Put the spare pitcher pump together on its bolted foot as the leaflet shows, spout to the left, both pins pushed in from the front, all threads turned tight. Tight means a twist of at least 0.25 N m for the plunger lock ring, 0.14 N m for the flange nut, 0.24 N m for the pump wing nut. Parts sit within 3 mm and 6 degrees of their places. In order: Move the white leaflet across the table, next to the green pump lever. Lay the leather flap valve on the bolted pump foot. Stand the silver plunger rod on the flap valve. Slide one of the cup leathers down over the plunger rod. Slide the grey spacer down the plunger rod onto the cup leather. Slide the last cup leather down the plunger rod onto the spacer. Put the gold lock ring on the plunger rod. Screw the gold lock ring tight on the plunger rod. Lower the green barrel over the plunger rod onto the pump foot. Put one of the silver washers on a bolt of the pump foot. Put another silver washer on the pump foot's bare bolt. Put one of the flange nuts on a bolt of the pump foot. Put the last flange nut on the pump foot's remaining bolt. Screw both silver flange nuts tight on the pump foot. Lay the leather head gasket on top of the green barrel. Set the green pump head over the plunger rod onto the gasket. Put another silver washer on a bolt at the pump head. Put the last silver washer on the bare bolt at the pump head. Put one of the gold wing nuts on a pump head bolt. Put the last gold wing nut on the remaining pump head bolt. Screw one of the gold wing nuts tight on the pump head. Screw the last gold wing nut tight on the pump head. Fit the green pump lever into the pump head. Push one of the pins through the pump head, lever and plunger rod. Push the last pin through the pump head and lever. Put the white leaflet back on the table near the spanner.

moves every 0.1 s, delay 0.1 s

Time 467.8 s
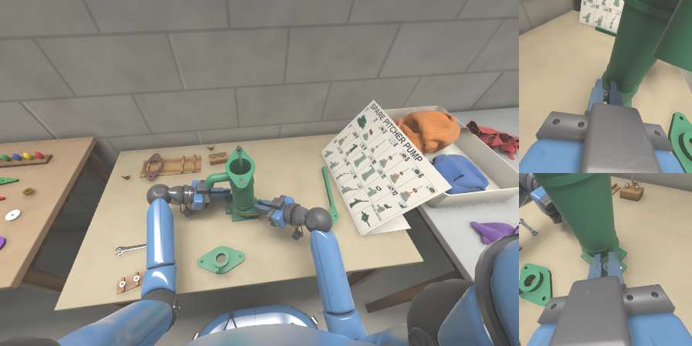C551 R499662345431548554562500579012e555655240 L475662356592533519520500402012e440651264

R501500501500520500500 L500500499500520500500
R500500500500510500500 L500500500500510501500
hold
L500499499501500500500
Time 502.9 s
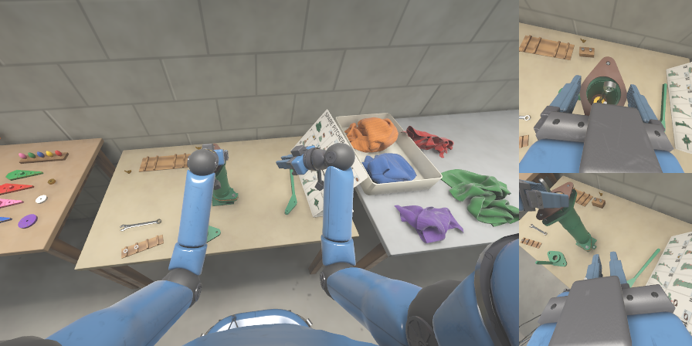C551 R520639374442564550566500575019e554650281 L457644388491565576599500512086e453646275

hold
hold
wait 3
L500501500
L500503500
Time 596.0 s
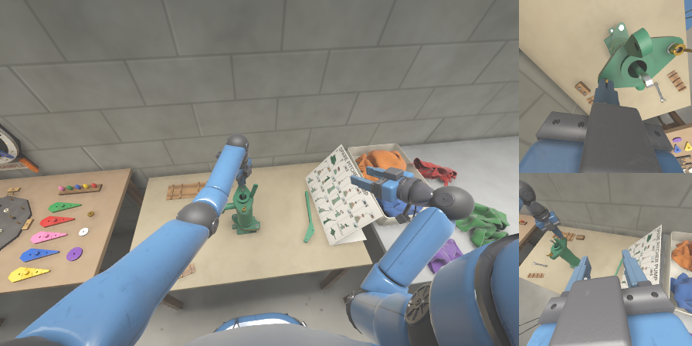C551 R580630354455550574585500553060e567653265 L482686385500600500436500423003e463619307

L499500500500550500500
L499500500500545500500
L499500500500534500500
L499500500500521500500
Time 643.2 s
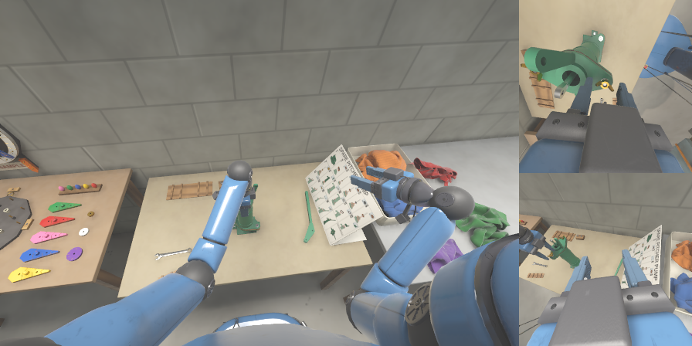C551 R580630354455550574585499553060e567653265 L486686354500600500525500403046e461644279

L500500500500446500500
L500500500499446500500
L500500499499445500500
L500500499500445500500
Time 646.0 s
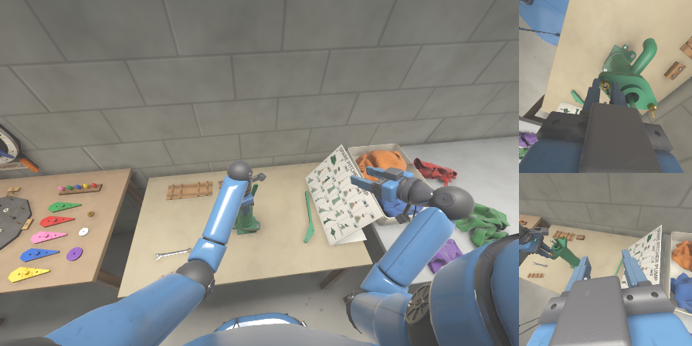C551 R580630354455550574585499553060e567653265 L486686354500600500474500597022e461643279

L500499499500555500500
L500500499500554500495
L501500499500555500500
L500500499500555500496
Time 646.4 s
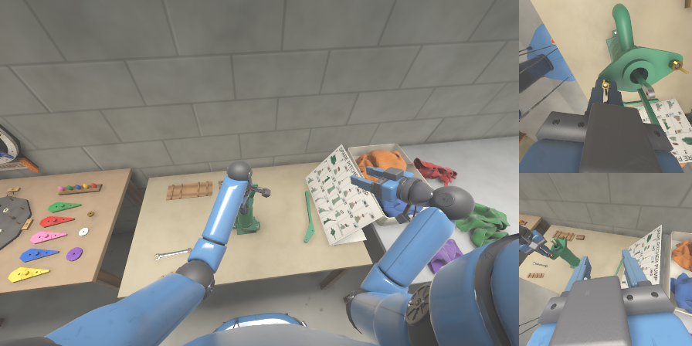C551 R580630354455550574585500553060e567653264 L486686354500600501546499589013e461644279

L500500499500555500500
L500500499500555500497
L500500499500554500500
L500500499500554500500
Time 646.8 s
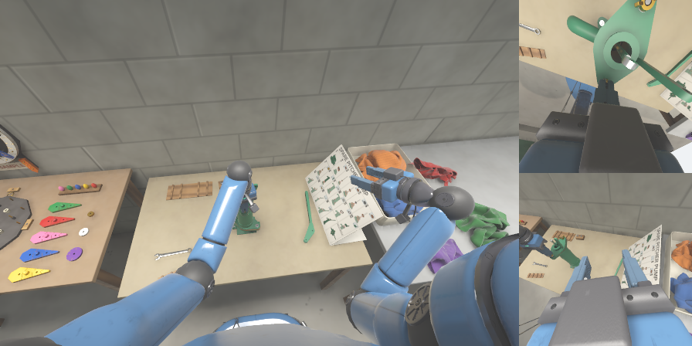C551 R580630354455550574585499553060e567653265 L486686354501600501597499524003e461644279

L500500499500555501500
L500500499500555501497
L500500499500555500500
L500500499500555500500
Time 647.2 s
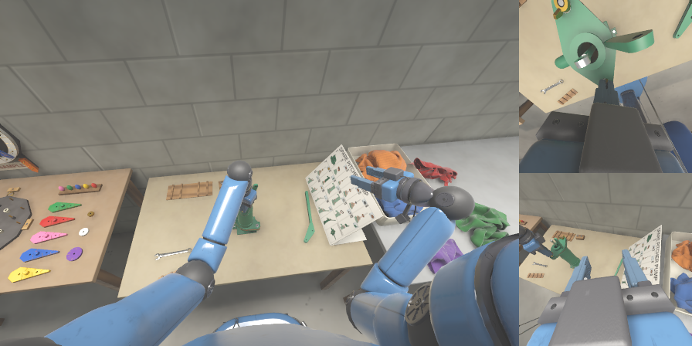C551 R580630354455550574585499553060e567653264 L486686354500600500583500444002e461644279

L500500499500554500505
L500500499500554500500
L500500499500555500500
L500500499500555500500
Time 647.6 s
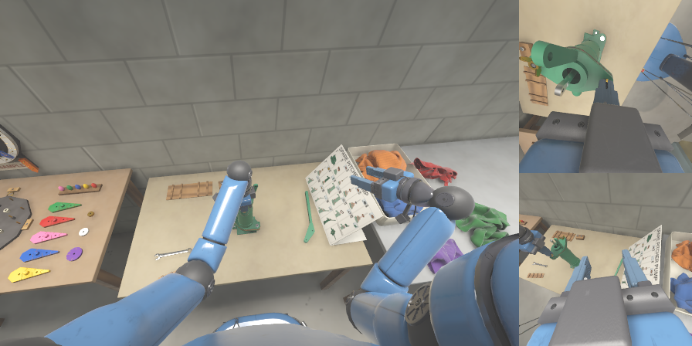C551 R580630354455550574585500553060e567653264 L486686354500600500503500400002e461644279

L500500499500555500500
L500500499500555500500
L500500499500555500500
L500500499500554500500
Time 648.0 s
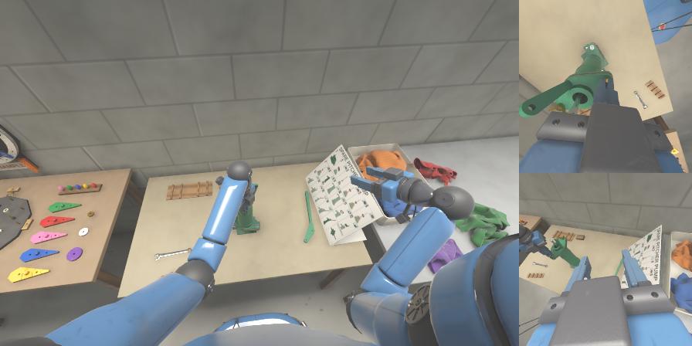C551 R580630354455550574585500553060e567653264 L486686354500600500434500425003e461643279

L500500498500553500500
L500500498500549500500
L500500498500537500500
L500500498500523500500
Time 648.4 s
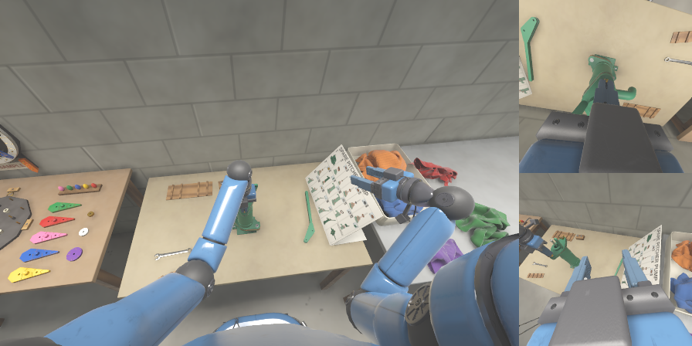C551 R580630354455550574585500553060e567653264 L486686354500600500400500496003e461643279

L500500498500511500500
hold
hold
L500500498500500500540
L500500498500500500540
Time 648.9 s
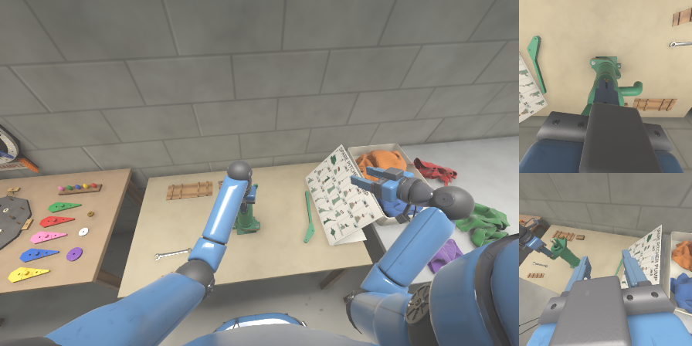C551 R580630354455550574585500553060e567653264 L486686354500600500400500506003e461643279

L500500498500500500540
L500499499501500500539
hold
hold
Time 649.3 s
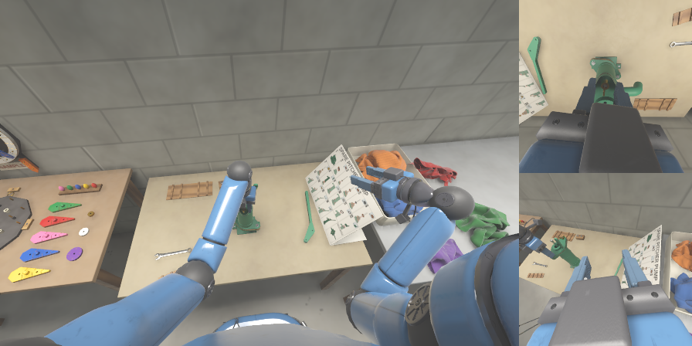C551 R580630354455550574585499553060e567653265 L486686354500600501400500507043e461644279

L500500500500498500500
L500500500500490500500
L500500500500480500500
L500500500500465500500
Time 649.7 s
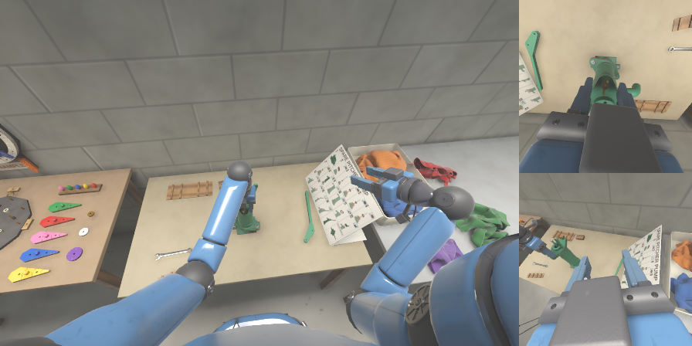C551 R580630354455550574585499553060e567653264 L486686353500600501400500491046e461644279

L499499500500452500500
L499499500500447500500
L500500500500446500500
L500500500500446500500
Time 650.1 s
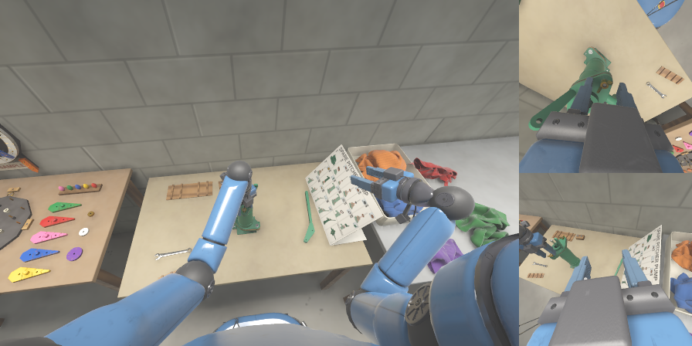C551 R580630354455550574585499553060e567653265 L486686354500600501428500430046e461644279

L500500500500446500500
L500500500500445499500
L500500499500445499500
L500499499499445500500
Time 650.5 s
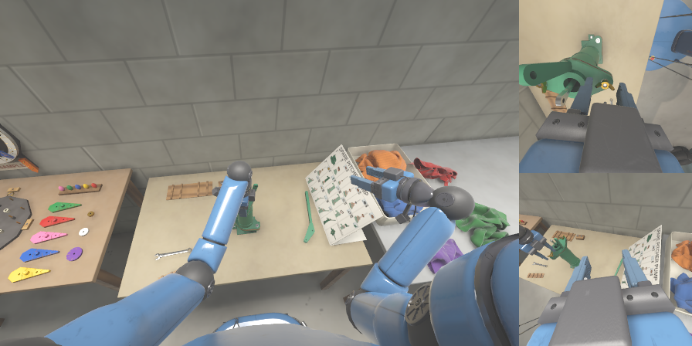C551 R580630354455550574585499553060e567653265 L486686353500600501515501401046e461644279

L500499500499445500500
L500500500500446500500
L500500500500446500500
L500500500500445500500
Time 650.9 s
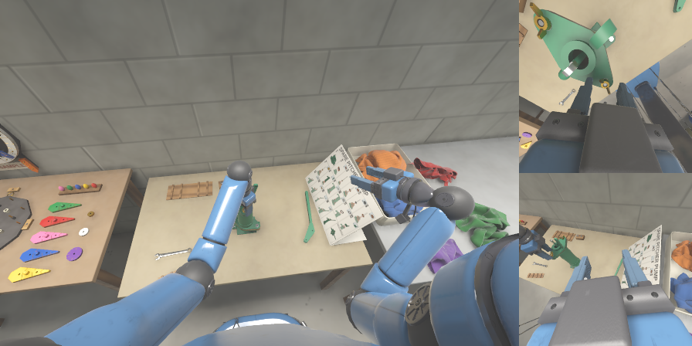C551 R580630354455550574585499553060e567653265 L486686353500600500578500437046e461644279

L500500500500445500500
L500500499500446500500
L500499500500446500500
L500499500500445500500
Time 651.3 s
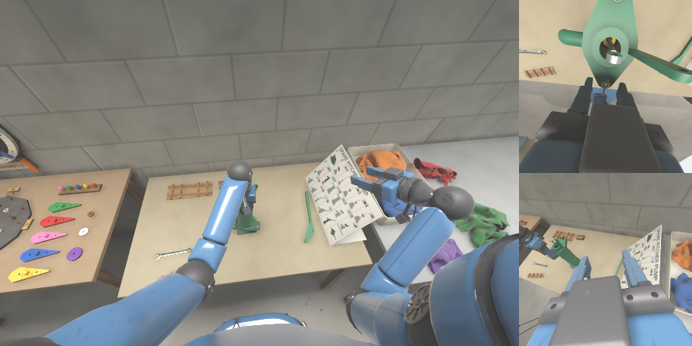C551 R580630354455550574585499553060e567653265 L486686354500600500596500527046e461644279

L500500500500445500500
L500500500500446500500
L500500500500446500500
L500499500500445500500
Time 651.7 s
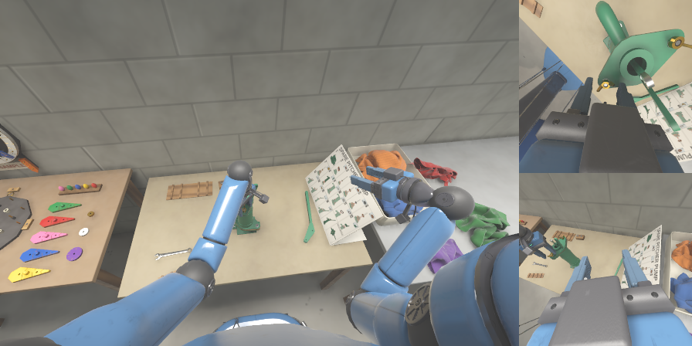C551 R580630354455550574585499553060e567653265 L486686354500600500544500590046e461643279

L500499500501445500500
L500500500501445500500
L500500499500446499500
L500500499500448499500
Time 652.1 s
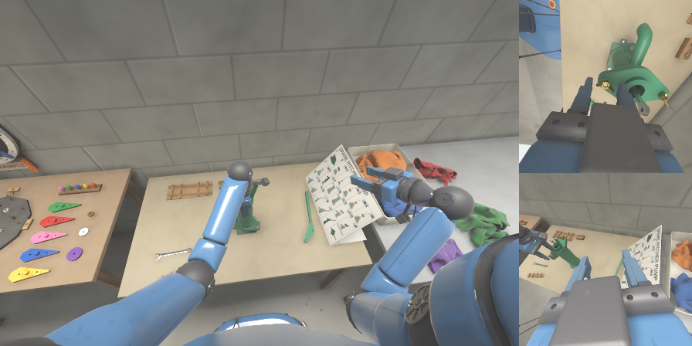C551 R580630354455550574585499553060e567653265 L486686354500600500472500596046e461643279

L500500500500451500495
L500500500500463500500
L500499500500477500500
L500500500500489500495
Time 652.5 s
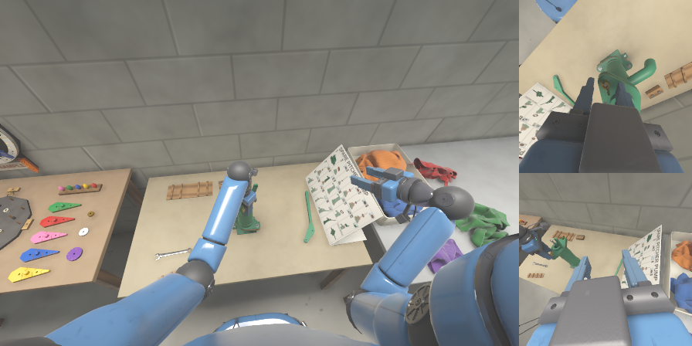C551 R580630354455550574585499553060e567653265 L486686353500600500418500557041e461644279

L500500500
L500500499500500500495
L500499499500502500500
L500499500500509500495
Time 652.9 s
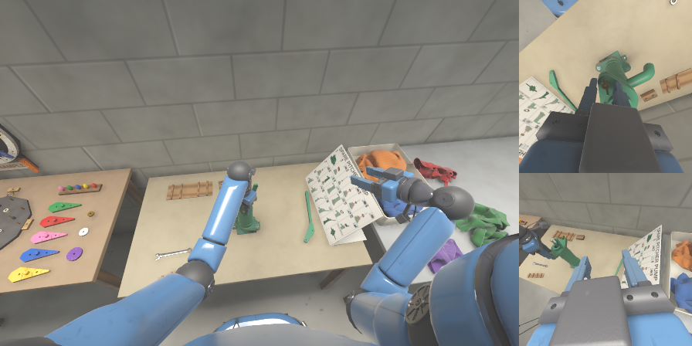C551 R580630354455550574585499553060e567653265 L486686353500600500417500555031e461644279

L500500500500519500500
L500500500500533500495
L500500500500545500500
L500500500500551500495
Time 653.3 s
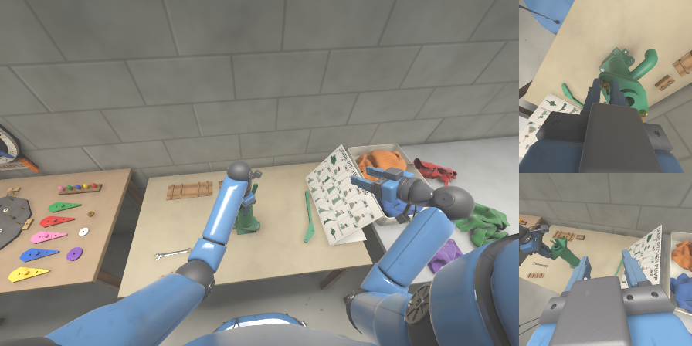C551 R580630354455550574585499553060e567653265 L486686354500600500452500588021e461644279

L500500500500553500500
L500500499500553500495
L500500499500553500500
L500500499500554500497
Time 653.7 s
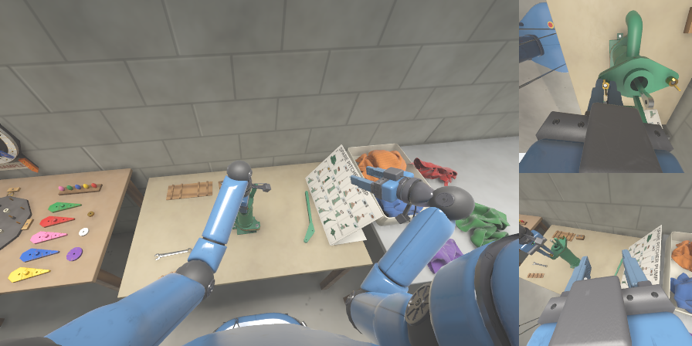C551 R580630354455550574585500553060e567653264 L486686354500600500531500595012e461644279

L500500499500554500500
L500500499500553500497
L500500499500553500500
L500500499500553500500
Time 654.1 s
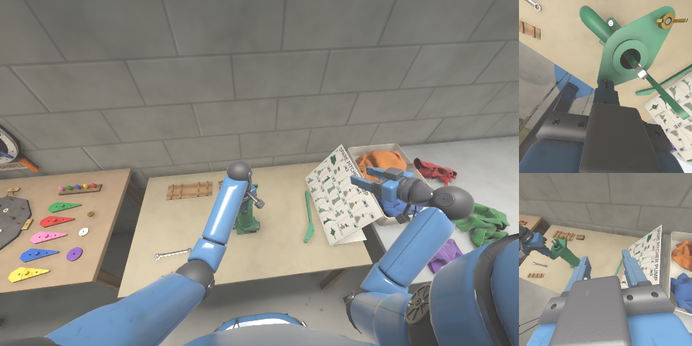C551 R580630354455550574585500553060e567653265 L486686354500600500586499550003e461644279

L500500499500553500500
L500500499500553501497
L500500499500553501500
L500500499500553500500
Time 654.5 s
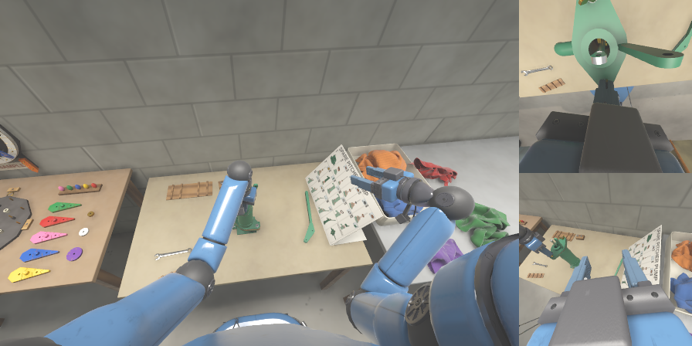C551 R580630354455550574585499553060e567653264 L486686354500600500596500471002e461643279

L500500499500553500505
L500500499500553500500
L500500499500553500500
L500500499500553500500
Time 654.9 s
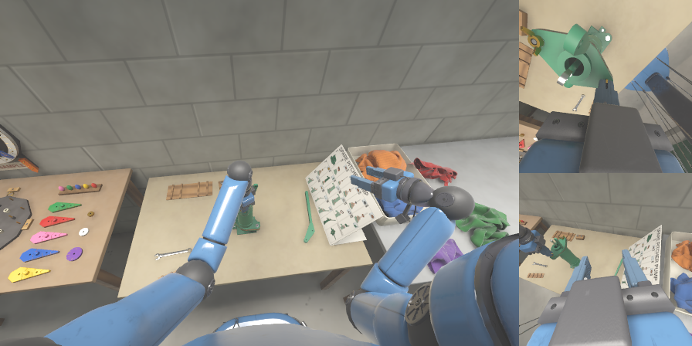C551 R580630354455550574585499553060e567653264 L486686354500600500535500406002e461643279

L500500499500554500500
L500500499500553500500
L500500499500553500500
L500500499500553500500
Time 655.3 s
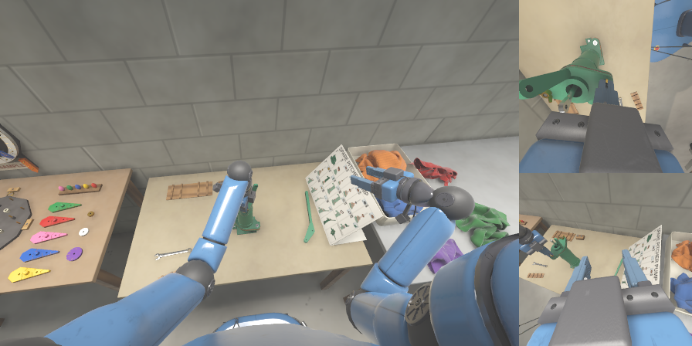C551 R580630354455550574585499553060e567653264 L486686354500600500455500411003e461643279

L500500499500553500500
L500500499500551500500
L500500499500547500500
L500500499500536500500
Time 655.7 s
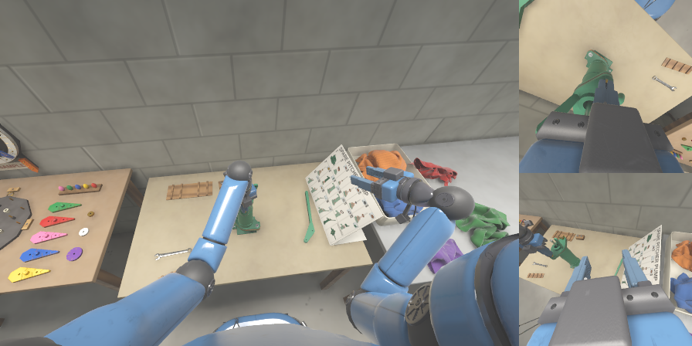C551 R580630354455550574585499553060e567653265 L486686354500600500409500459003e461643279

L500500499500523500500
L500500499500512500500
hold
hold
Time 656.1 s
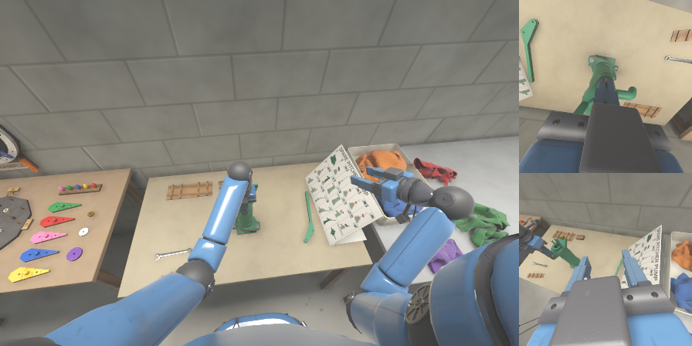C551 R580630354455550574585499553060e567653264 L486686354500600500401500486003e461643279

L500500499500502500521
hold
L500500499500501500500
hold
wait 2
